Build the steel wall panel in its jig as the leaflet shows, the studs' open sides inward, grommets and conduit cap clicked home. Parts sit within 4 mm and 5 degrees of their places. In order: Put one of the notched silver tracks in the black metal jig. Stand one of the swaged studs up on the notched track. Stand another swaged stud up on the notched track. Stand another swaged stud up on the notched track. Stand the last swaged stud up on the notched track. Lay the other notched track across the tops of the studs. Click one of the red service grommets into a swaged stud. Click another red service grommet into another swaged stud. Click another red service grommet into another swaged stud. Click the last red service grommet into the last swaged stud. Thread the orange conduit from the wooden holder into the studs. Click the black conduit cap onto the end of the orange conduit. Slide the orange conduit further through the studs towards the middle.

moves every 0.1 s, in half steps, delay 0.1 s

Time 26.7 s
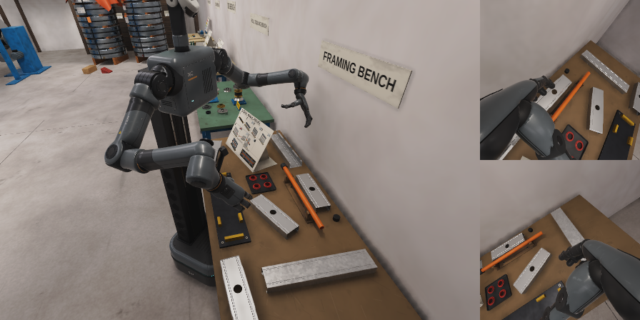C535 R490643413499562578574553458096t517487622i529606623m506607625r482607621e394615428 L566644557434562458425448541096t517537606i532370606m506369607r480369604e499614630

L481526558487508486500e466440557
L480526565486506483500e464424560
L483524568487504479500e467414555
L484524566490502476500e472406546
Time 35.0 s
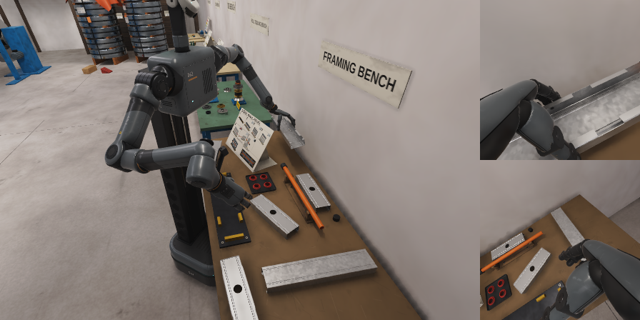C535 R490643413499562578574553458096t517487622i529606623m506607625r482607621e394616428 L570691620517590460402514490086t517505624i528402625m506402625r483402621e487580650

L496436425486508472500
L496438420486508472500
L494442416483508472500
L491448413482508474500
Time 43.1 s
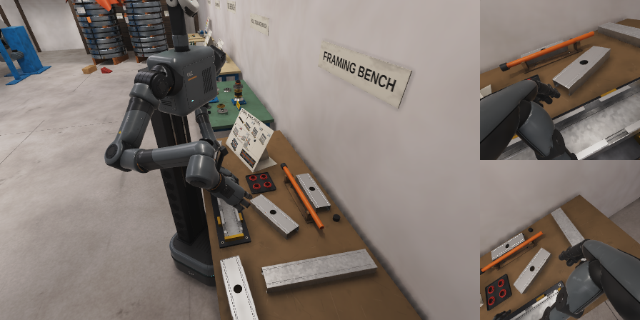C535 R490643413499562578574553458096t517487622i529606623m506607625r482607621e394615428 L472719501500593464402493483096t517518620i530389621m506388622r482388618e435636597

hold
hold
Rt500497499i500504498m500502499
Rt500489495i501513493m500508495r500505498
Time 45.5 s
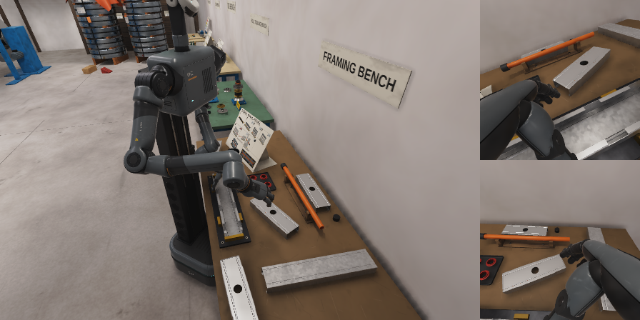C535 R509673439483585550597523494096t517482619i530612621m506612622r482612618e406626435 L472718501500593464402493483096t517518620i530389621m506388622r482388618e435636597

R534550551483474486500
R534550551484474484500
R533550548484472484500
R532550550483472486500
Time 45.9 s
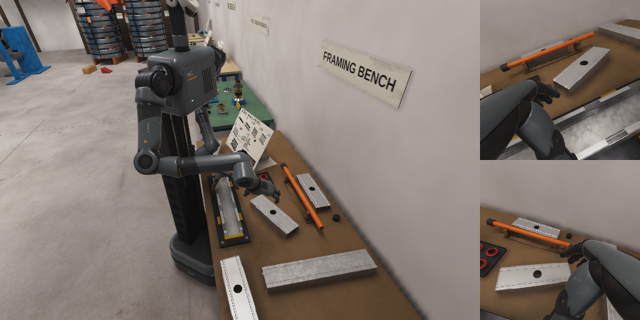C535 R516684449484592535598513512096t517482619i530612621m506612622r482612618e412629438 L472718501500593464402493483096t517518620i530389621m506388622r482388618e435636597

R532554550483472486500
R532556550484472484500
R532558550484474484500
R533562548483474486500
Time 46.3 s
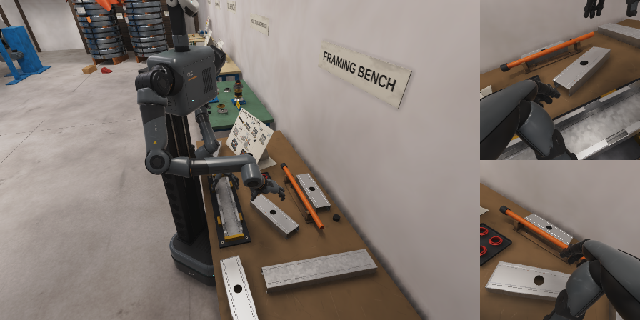C535 R523696459488597520594505533096t517482619i530612621m506612622r482612618e420632442 L472718501500593464402493483096t517518620i530389621m506388622r482388618e435636597

R529568546484472487500
R529578543484474487500
R524584539484476487500
R515576527490482490500
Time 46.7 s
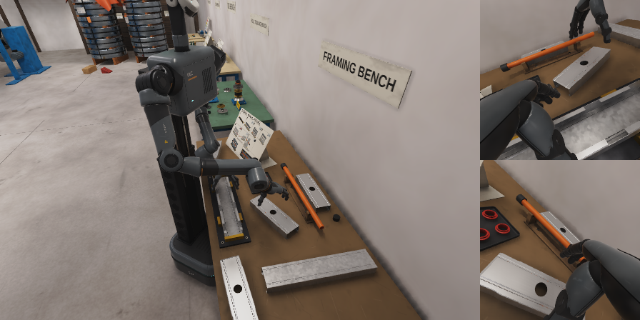C535 R530711469495600506586501551096t517482619i530612621m506612622r482612618e430634448 L472718501500593464402493483096t517518620i530389621m506388622r482388618e435636597

R507560513495490493500
R503534504497496496500
hold
hold
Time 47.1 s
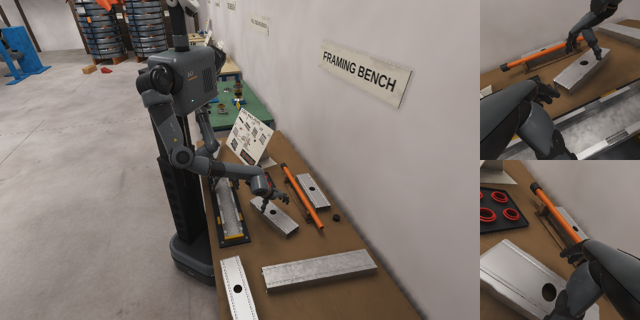C535 R533724473500600500581500559096t517482619i530612621m506612622r482612618e437634454 L472718501500593464402493483096t517518620i530389621m506388622r482388618e435636597

hold
R496524500
R496546500
R497548501
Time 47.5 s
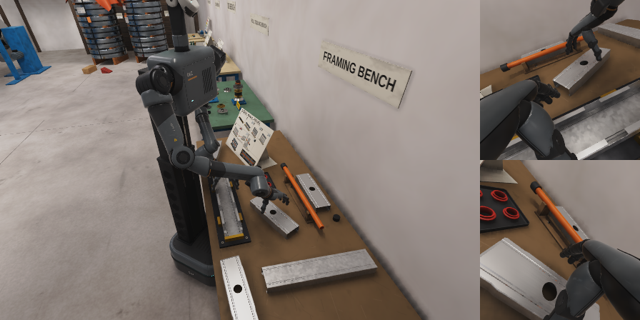C535 R532726473500600500581500559096t517482619i530612621m506612622r482612618e438634454 L472718501500593464402493483096t517518620i530389621m506388622r482388618e435636597

R500538500497500501500
R498526499
R500516500
hold
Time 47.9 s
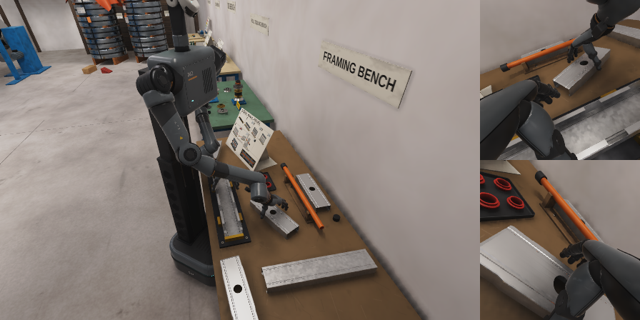C535 R532735473499600499581501559096t517482619i530612621m506612622r482612618e443634458 L472718501500593464402493483096t517518620i530389621m506388622r482388618e435636597

hold
hold
Rt500503502i499494503m500497502r500499501
Rt500505503i499492504m500495503r500497502
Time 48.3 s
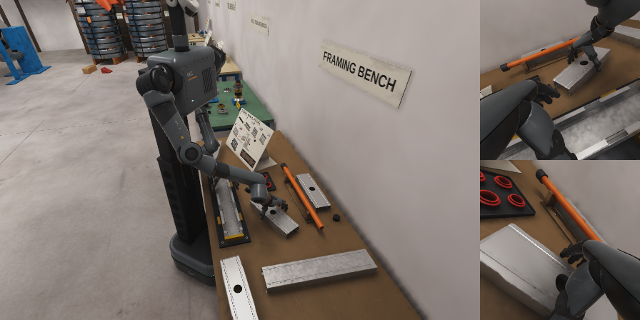C535 R532736473499600499581501559096t517482619i530611621m506612622r482612618e444634459 L472718501500593464402493483096t517518620i530389621m506388622r482388618e435636597

Rm500494502r500496502
Rt500506502i500495502m500494501r500496502
Rt500505502m500495500r500496501
Ri499493500m500494500r500496501
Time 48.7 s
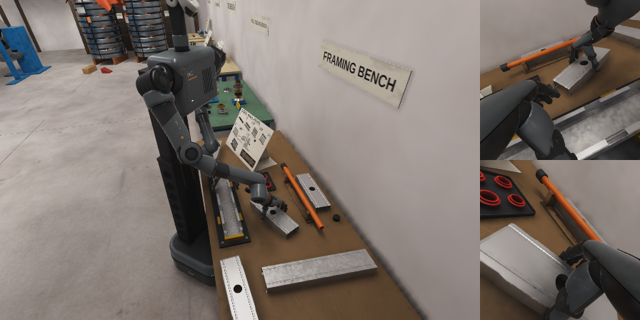C535 R532736473499600499581501559096t517488622i529604624m506605624r482608620e444634459 L472718501500593464402493483096t517518620i530389621m506388622r482388618e435636597

Ri500499500m500495500r501494500
Rt500504501i500501500m500494500r501494500
Rt500507501m500494501r500495500
Ri500501500m500495500r501494500
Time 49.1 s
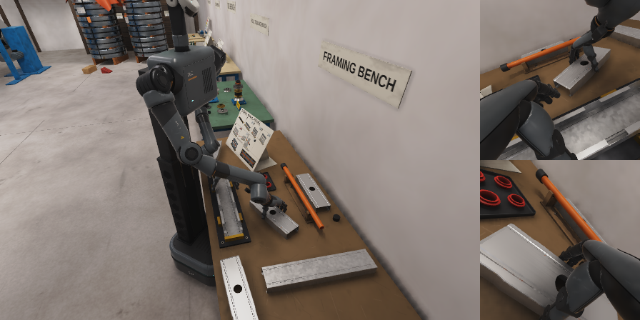C535 R532736473499600499581501559092t517492623i529603624m506599624r483600621e444634459 L472718501500593464402493483096t517518620i530389621m506388622r482388618e435636597

Rt500502500i500499500m500499500
Rt500516502i499490502m500495500r500497501
Rt501535502i499480504m500490500r500495501
R500500500t502549498i498474503m500485500r500493501
Ri498476503m500484500
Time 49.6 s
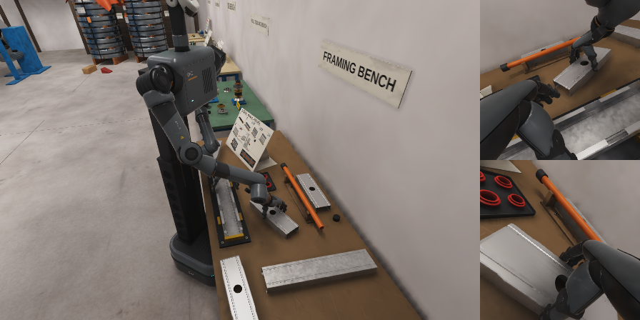C535 R532736472499600499581501559085t517497624i528599625m506598624r483598621e444634459 L472718501500593464402493483096t517518620i530389621m506388622r482388618e435636597

Rt502546496i498474502
Ri498475502m500484499
Ri498475502
R500500500500500500500i498476502
R500498500
R500486500
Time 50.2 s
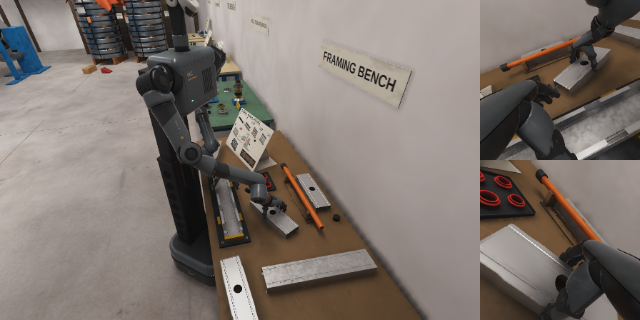C535 R532736472499600500581501559083t517498624i528598626m506597625r483598621e444634459 L472718501500593464402493483096t517518620i530389621m506388622r482388618e435636597

R500470500
R499452502
R500440500
R500438500
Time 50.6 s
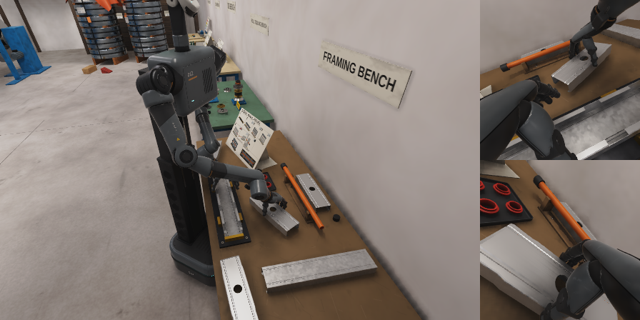C535 R532728473499600500581501559083t517498624i528598626m506597625r483598621e439635456 L472718501500593464402493483096t517518620i530389621m506388622r482388618e435636597

R500448500
R501468503
R502488501
hold
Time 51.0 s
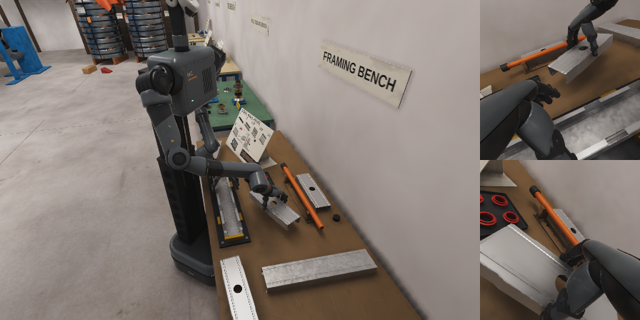C535 R532720473500600500581501559083t517498624i528598626m506597625r483598621e434634452 L472718501500593464402493483096t517518620i530389621m506388622r482388618e435636597

hold
R494472499503500502500
R485446498508502502500
R469430494513502505500
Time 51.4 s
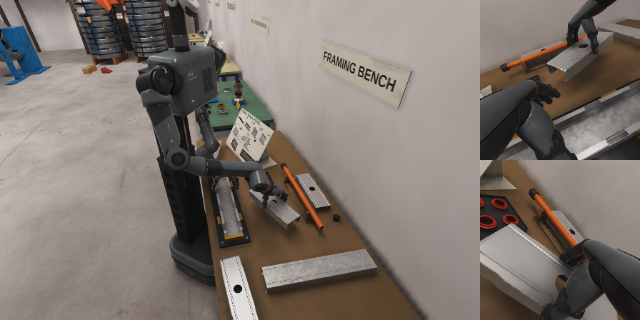C535 R531716472499600501581500558083t517498624i528598626m506597625r483598621e433634451 L472718501500593464402493483096t517518620i530389621m506388622r482388618e435636597

R451424489518502508500 L502496501
R440424485524504511500 L516482509502502497500
R434432484527504513500t504546496i499477502r500492501 L533464518503504495500e514500528
R431434485527504513500 L549448527503506495500
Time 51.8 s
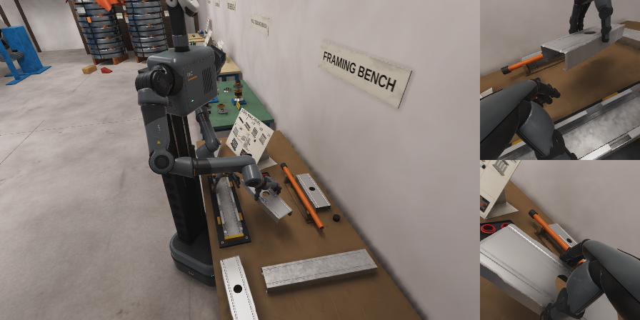C535 R520700470493598516583497556083t516498624i528598626m506597625r483598621e421632443 L475716502501593464401495484096t517518620i530389621m506388622r482388618e435636598

R433436486527504513500 L559438530504508493500
R445444488524504511500 L561434534506508494500
R459454491517502507500 L558436532506506494500
R478472495509500505500 L551446528504506493500
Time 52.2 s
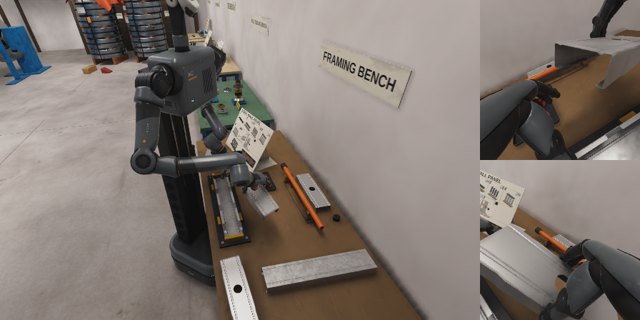C535 R507687468487593533585493552083t517498624i528598626m506597625r483598621e408628437 L487702509503595467401500489096t517518620i530389621m506388622r482388618e440635607

L539460520503504495500
R500500500502500501500 L524478511
R500500500 L509492505
hold
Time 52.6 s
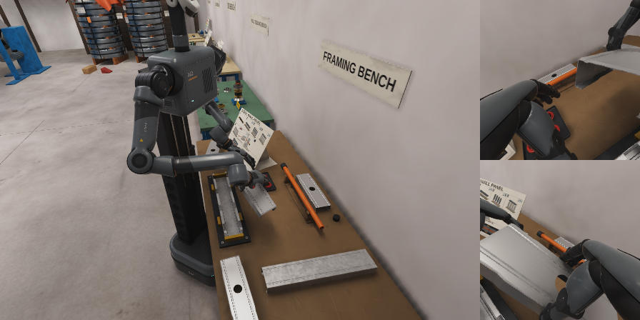C535 R506685468486592536585493552083t517498624i528598626m506597625r483598621e406626436 L494695512505595469400502491096t517518620i530389621m506388622r482388618e443634612

hold
L498500499
hold
R500502500 L500504500
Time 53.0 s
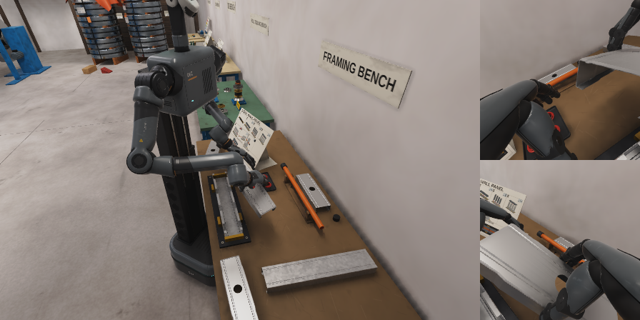C535 R505685468486592536585492552083t517498624i528598626m506597625r483598621e406626436 L494695512505595469400503491096t517518620i530389621m506388622r482388618e443634612

R500514500e500516500 L500516500e499514502
R500530500e500534500 L500530500e499532502
R500542500e500544500 L500544500500502500500e499542502
R500550500e501544503 L500552500e502542501
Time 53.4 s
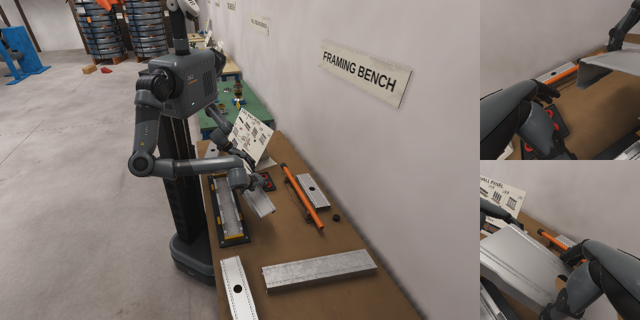C535 R505690467486592536585493552083t517498624i528598626m506597625r483598621e406630436 L494700512505595469400503491096t517518620i530389621m506388622r482388618e443637612

R500546500e502542501 L499550502e503542499
R499540502e500542500 L499542502e500542500
R500540500e500542500 L500542500e500542500
R500538500e500540500 L500540500e500542500
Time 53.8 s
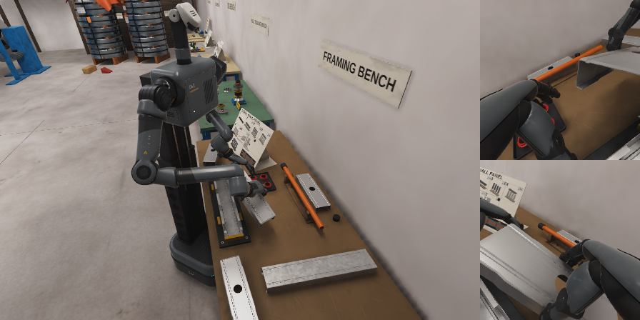C535 R505701468486592536585493552083t517498624i528598626m506597625r483598621e406639436 L494710512505595469400503492096t517518620i530389621m506388622r482388618e443646612

R500536500i499477502r499493501e501540498 L500538500e500540500
R500530500i499477502r499493501e499538497 L500530500e497540501
R500516500i499477502r499493501e497528496 L499518502e497530501
Ri499477502r499493501 Le499512502
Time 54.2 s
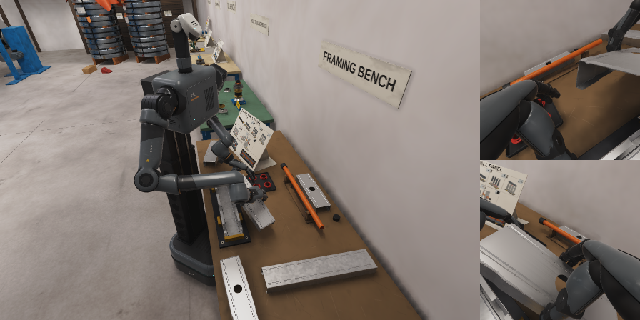C535 R505709467486592536585493552083t517498624i528598626m506597625r483598621e406648436 L494718512505595469400503492096t517518620i530389621m506388622r482388618e443655612

Ri499477502r499493501
Ri499477502r499493501
Ri499477502r499493501
Ri499477502r499493501
R496494500505500503500i499477502r499493501
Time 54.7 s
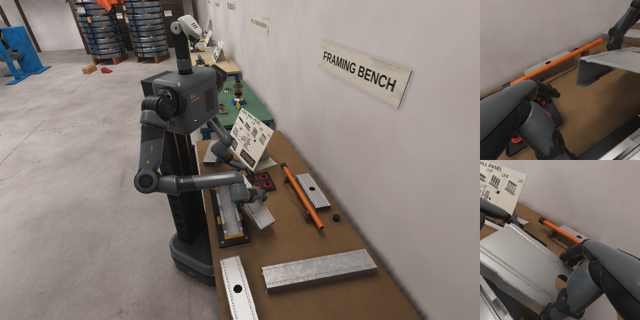C535 R505708467486592536585493552083t517498624i528598626m506597625r483598621e406650436 L494718513505595469400503492096t517518620i530389621m506388622r482388618e443657612

R492484498515502506500i499477502r499493501
R487476495525502509500i499477502r499493501
R481472494530502512500i499477502r499493501
R477468496534502512500i499478502r499493501
